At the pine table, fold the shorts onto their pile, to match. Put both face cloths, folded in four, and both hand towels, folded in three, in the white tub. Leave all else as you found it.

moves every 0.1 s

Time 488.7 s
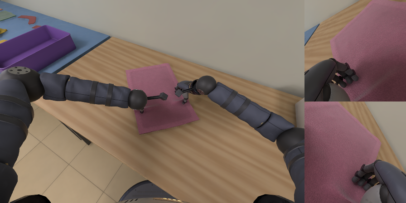C553 R539641364500600502466498594051t514514624i521580625m504580625r487577622l473579609e607598285 L487641350499600502517502401053t515486624i521420625m504417625r487418621l472416610e416566314 E500553

Rt501502500m500498500 Lt500506500i500495500l500496499
Rr500498500l500498500 Lt500506500
Rt501502500 Lt500506500m500499500
L500504500500500500500t500507500
R501507500t501502500 Lt500504500i500501500m500501500r500501500l500502500
Rt501501500i500501500m500500501r500502500l500502500
R501506500t501499500i500502500m500502500r500505500l500505500 Lt500500501m500500501r500503500l500504500
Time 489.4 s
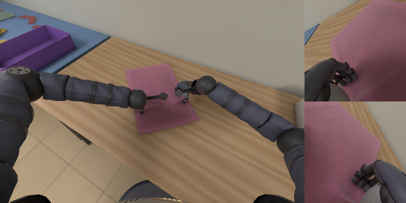C553 R539641364500600503466497594051t514514624i521579625m504579625r487575622l473577609e607598285 L487641350500600502517502401059t515490624i521417625m504416625r487416621l472415609e416566314 E500553

Rt501498500i500503500m500503500r500508500l500508500 Lt500494500i500503500m500501500r500505500l500505500
L500505500t501492500i500504500m500502500r500505500
Rt501497500i500503500m500503500
R501507500t501499500i499500500m500500501r500499499l500499500 L499504501t501491499i500503500m500503500r500502500l500501500
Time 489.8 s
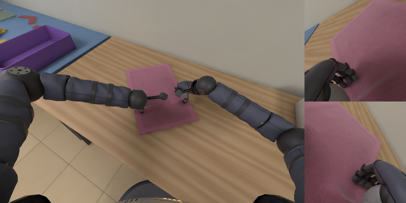C553 R539641364500600503466497594053t515514624i521581625m504581625r487582622l472584609e607598285 L487641350500600502517502401055t514488624i521420625m504417625r487421621l472420609e416566314 E500553

Rt501499501i500499500 L499504501t501489499i500504500m500503500r500502500l500502500
Rt501501501i500496500m500497500r500497500l500497500 Lt501489499i500505500m500504500r500503500l500503500
Rt501507500m500499500r500495500l500495500 Lt501490499i500506499m500505499r500504500l500504500
Rt501514498i500494499m500497499 Lt500495500i500504500r500504500l500504500
